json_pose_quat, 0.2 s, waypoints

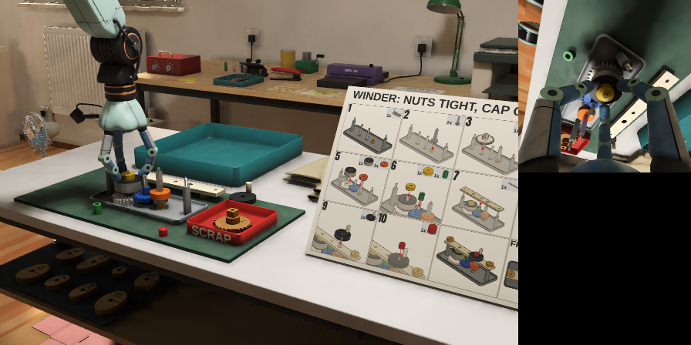R 488 48 75, 0 0 -100, 100 0 0, 42, tips 0 -27 146, 25 15 146, -26 15 146. Base. Camera -369 -826 460, 80 52 -31, 54 -84 -1
{"arm": {"position": [0.488, 0.048, 0.075], "rotation": [0.001, -0.707, -0.707, 0.002], "gripper": 0.042, "thumb": [0.000, -0.027, 0.146], "index": [0.025, 0.015, 0.146], "middle": [-0.026, 0.015, 0.146]}, "base": [0.000, 0.000, 0.000]}

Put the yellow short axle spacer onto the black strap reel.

{"arm": {"position": [0.486, 0.048, 0.090], "gripper": 0.036, "thumb": [0.000, -0.023, 0.146], "index": [0.022, 0.013, 0.146], "middle": [-0.019, 0.011, 0.146]}}
